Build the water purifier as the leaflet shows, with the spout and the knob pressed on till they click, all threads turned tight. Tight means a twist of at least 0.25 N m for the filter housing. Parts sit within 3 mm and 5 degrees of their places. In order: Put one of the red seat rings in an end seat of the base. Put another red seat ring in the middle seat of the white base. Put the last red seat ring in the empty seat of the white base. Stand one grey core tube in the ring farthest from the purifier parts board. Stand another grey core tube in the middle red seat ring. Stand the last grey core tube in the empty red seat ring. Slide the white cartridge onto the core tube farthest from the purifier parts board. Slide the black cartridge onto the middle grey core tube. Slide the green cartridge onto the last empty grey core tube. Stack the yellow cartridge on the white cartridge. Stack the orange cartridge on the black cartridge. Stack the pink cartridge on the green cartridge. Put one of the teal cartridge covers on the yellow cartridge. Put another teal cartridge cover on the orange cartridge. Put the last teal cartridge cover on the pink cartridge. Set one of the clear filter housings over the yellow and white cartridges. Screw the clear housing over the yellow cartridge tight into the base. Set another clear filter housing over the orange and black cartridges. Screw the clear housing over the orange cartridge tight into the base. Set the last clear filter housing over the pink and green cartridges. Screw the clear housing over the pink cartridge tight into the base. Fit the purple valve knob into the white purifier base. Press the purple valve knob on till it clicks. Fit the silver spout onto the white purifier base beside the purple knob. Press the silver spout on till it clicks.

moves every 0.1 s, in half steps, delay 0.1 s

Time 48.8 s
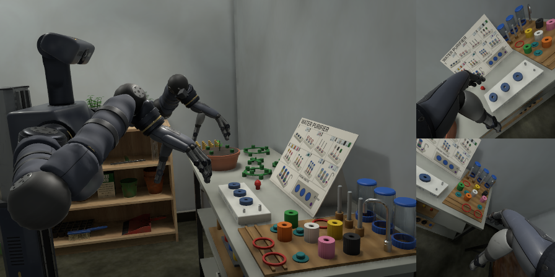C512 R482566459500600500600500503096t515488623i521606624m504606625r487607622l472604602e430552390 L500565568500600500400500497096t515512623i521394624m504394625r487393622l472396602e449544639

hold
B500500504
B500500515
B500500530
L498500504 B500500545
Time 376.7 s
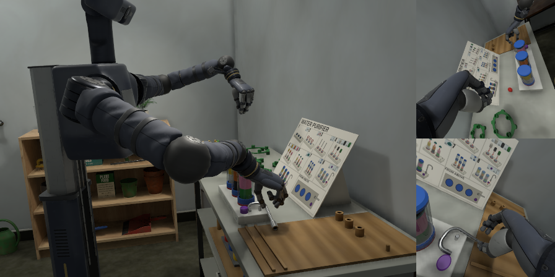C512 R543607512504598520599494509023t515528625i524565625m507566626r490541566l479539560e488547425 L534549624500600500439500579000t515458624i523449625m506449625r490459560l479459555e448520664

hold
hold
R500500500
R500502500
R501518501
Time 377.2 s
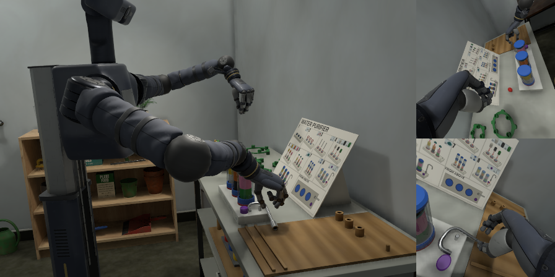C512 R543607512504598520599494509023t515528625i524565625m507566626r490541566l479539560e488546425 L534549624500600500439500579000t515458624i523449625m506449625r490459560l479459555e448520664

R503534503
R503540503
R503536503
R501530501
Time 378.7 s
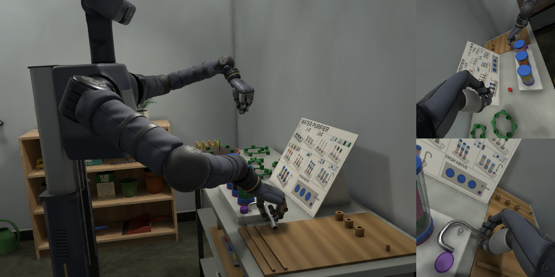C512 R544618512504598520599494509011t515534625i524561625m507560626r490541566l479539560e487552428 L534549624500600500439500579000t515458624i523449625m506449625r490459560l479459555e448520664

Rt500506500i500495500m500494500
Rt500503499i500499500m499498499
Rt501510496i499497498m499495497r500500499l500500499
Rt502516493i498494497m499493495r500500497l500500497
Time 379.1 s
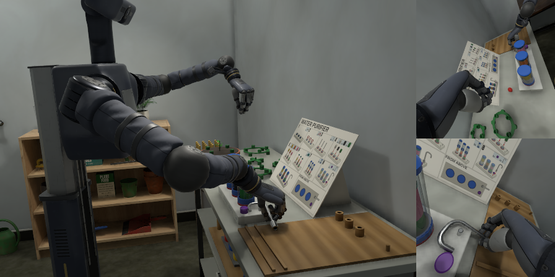C512 R544618512504598520599494509006t515536626i524557626m507557627r490541566l479539560e487552428 L534549624500600500439500579000t515458624i523449625m506449625r490459560l479459555e448520664

Rt502520492i498492496m499491495l501500497
R500496500t502518493i498492497r500500497
R500494500r499500497l501501497
R500486500
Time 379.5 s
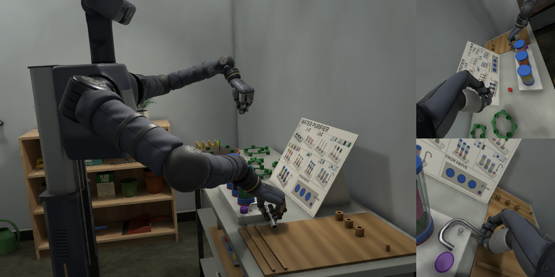C512 R544618512504598520599494509004t515538624i523557625m506556625r491540563l479539557e487552428 L534549624500600500439500579000t515458624i523449625m506449625r490459560l479459555e448520664

R500480500t501517494r500500497e506484497
R500468500i499491497r500501497l500500498
R500454500
R500444500m500492497r500501497l500500498
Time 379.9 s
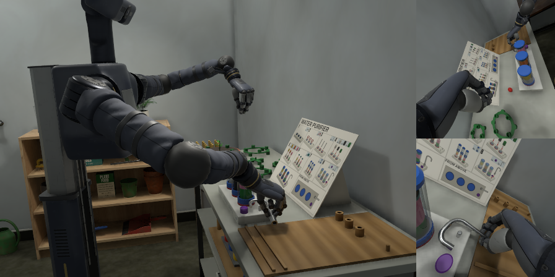C512 R544614512504598520599494509004t515538624i523557625m506556625r490541559l479540554e488549427 L534549624500600500439500579000t515458624i523449625m506449625r490459560l479459555e447520664

R500446500
R500462500
R500482500i498492497r499501499l500501499
hold
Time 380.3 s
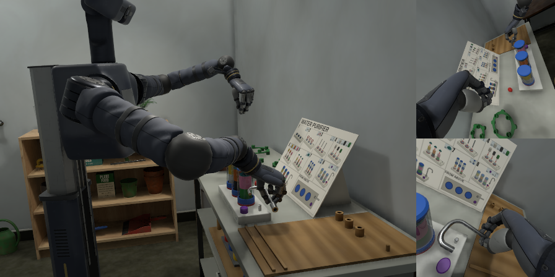C512 R544604512504598520599494509004t515538624i524557625m506557625r490541557l479540552e489545425 L534549624500600500439500579000t515458624i523449625m506449625r490459560l479459555e447520664

hold
hold
R499468499e505476493
R499434501
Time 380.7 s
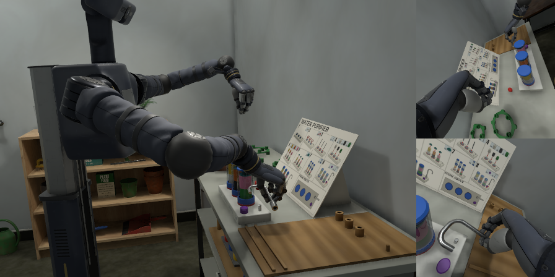C512 R544603512504598520599494509004t515538624i523557625m506556625r490542556l478541551e489545425 L534549624500600500439500579000t515458624i523449625m506449625r490459560l479459555e447520664

R500414503
R495414507501498501500
R495428512508494506500
R495450518515488511500e500472492
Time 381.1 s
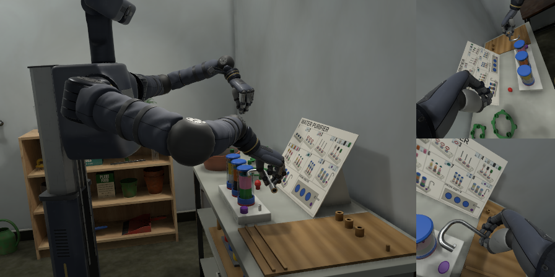C512 R543587513504598520599494510004t515538624i523557625m506556625r490542556l478541551e491537424 L534549624500600500439500579000t515458624i523449625m506449625r490459560l479459555e447520664

R495470521522482515500
R495478521527480519500
R494484524530480519500
R493486525529480517500
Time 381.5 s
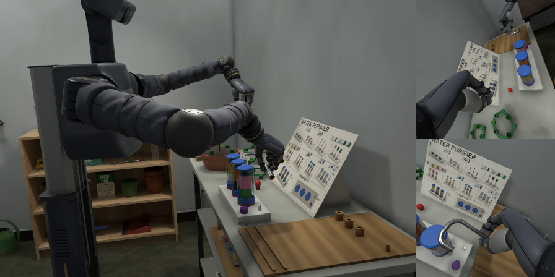C512 R541579518491594534598502521004t515538624i523557625m506556625r490542556l478541551e490533422 L534549624500600500439500579000t515458624i523449625m506449625r490459560l479459555e447520664

R493488528527480519500
R491488529527480519500
R493488531530482519500
R493488531530482519500
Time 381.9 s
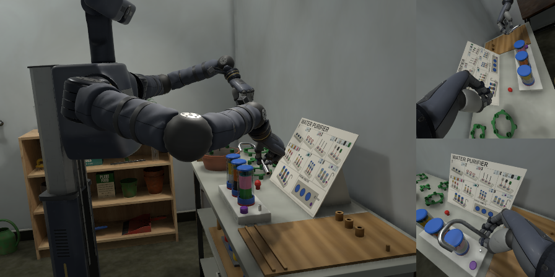C512 R539576524472583549593509536004t515538624i523557625m506556625r490542556l478541551e489535422 L534549624500600500439500579000t515458624i523449625m506449625r490459560l479459555e447520664

R491488532530480519500
R490490531527480519500
R490490531527480519500
R491490532527480519500
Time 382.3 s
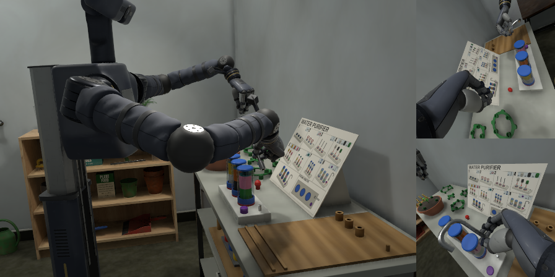C512 R537573531454566560585512551004t515538624i523557625m506556626r490542556l478541551e490542425 L534549624500600500439500579000t515458624i523449625m506449625r490459560l479459555e447520664

R491490532529480520500
R491490532530480519500
R490490533529480517500
R490490533527480519500
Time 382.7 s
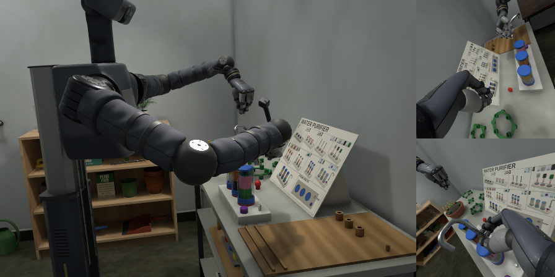C512 R535570538437545564575511566004t515538624i523557625m506557626r490542556l478541551e491552434 L534549624500600500439500579000t515458624i523449625m506449625r490459560l479459555e447520664

R490490533527480519500
R490492533527480519500
R491492535529480517500
R491492535527480519500
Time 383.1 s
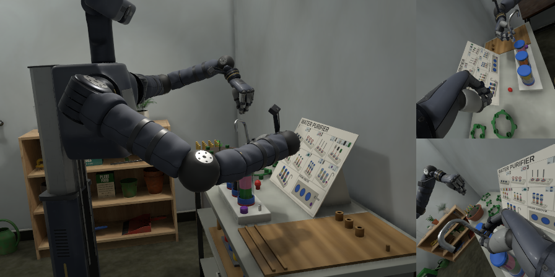C512 R532567545424523560563506578004t515538624i523557625m506557626r490542556l478541551e493559446 L534549624500600500439500579000t515458624i523449625m506449625r490459560l479459555e447520664

R491490532526482517500
R491492526520486514500
R493496517512492508500
hold
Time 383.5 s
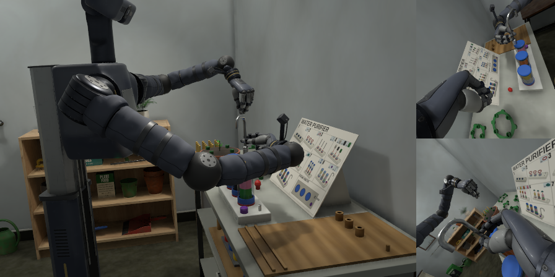C512 R530565552415503552552497585004t515538624i523557625m506557626r490542556l478541551e494564460 L534549624500600500439500579000t515458624i523449625m506449625r490459560l479459555e447520664

hold
hold
L495492464500496500500t500497499i500502499m500501499
L490484426500492500500t500502499i500497500m500496500r500500501l500501501
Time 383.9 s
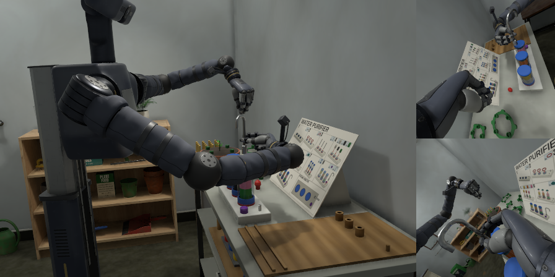C512 R529564552414501551551496586004t515538624i523557625m506557626r490542556l478541551e494564462 L534549624500600500439500579000t515458624i523449625m506449625r490459560l479459555e447520664

L486478400500490500500t500512500i501487501m500487501r500500502l500500502
L486476392500488500500t500518500i501484500m501482500l500500502
L486476389500486500500t500517501i500483500m500484501r499500502l500500502
L485478390500486500500m500491500r499500502l500500502
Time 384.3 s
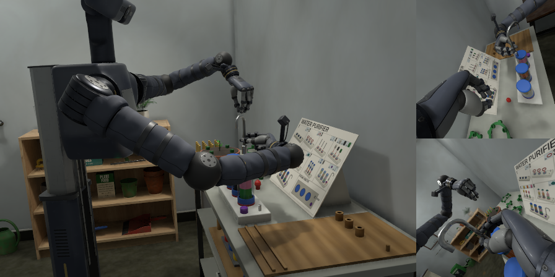C512 R529564552414501551551496586004t515538624i523557625m506557626r490542556l478541551e494564462 L531545605500600500433500574014t515467624i524439626m507438625r490459562l478460557e452520663

L485478390500486500500t500504500
L486478389500488500500i500499500r500500502l500500501e575492467
L486476389500490500500
L485476387500490500500l501501501
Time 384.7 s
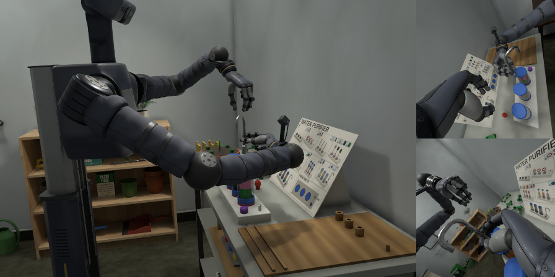C512 R529564553414501551551496586004t515538624i523557625m506557626r490542556l478541551e494564462 L528540582500600500426500568033t515477624i524429626m507429625r490459564l478460559e466520658

L485480387499490501500r500501501
L486484392499488501500
L488494409500488500500
L488502430499488499500
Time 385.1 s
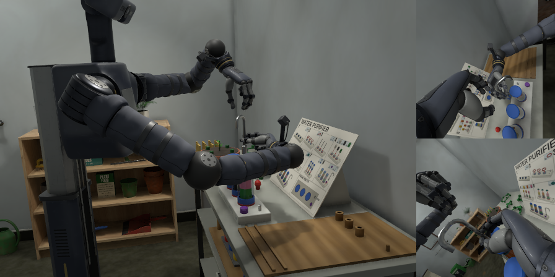C512 R529564553414501551551496586004t515538624i523557625m506557626r490542556l478541551e494564462 L525536558500600500421500562033t515477624i524429626m507429625r490460566l479461560e485518645

L492502461499492499500
hold
hold
hold
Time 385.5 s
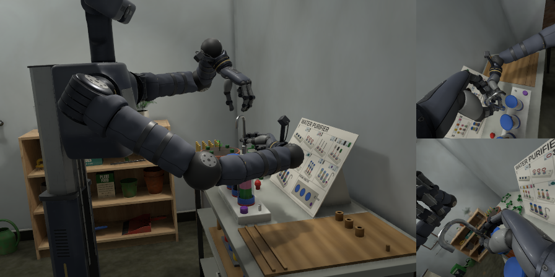C512 R529564552414501551551496586004t515538624i523557625m506557626r490542556l478541551e494564462 L524536548500600500418500557033t515477624i524429626m507429625r490460566l479461560e493516638

L503508497500488500500t500496500i500505500m500504500e501492499
L506518492500476500500t500495500i500506500m500505500
L506526489500472500500i500506500m500505500
L505530490500474500500t500496500i500506500m500505500
